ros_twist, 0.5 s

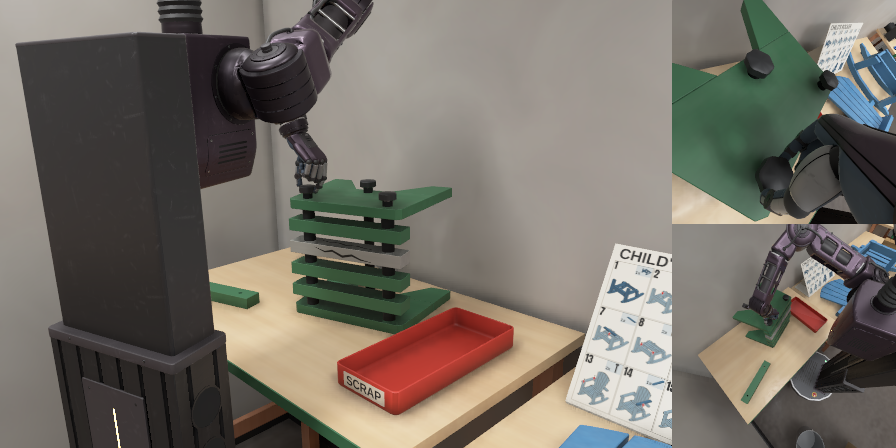R 425 28 1045, 0 25 -97, -2 -97 -25, 19, tips 13 17 104, 13 60 105, 5 37 61, -8 34 55, -18 33 49. Base. Camera -635 -665 1290, 83 49 -26, 50 -87 -4

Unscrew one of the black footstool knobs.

twist: {linear: {x: 0.002, y: 0.001, z: 0.000}, angular: {x: 0.00, y: 0.00, z: 1.13}}
gripper: {position: 0.003}
thumb: {thumb_x: -0.001, thumb_y: 0.010, thumb_z: -0.004}
index: {index_x: 0.000, index_y: -0.007, index_z: -0.002}
middle: {middle_x: 0.000, middle_y: 0.000, middle_z: -0.006}
ring: {ring_x: 0.000, ring_y: 0.000, ring_z: -0.005}
little: {little_x: 0.002, little_y: 0.002, little_z: -0.004}
cmd_vel: {linear: {x: 0.000, y: 0.000}, angular: {z: 0.000}}
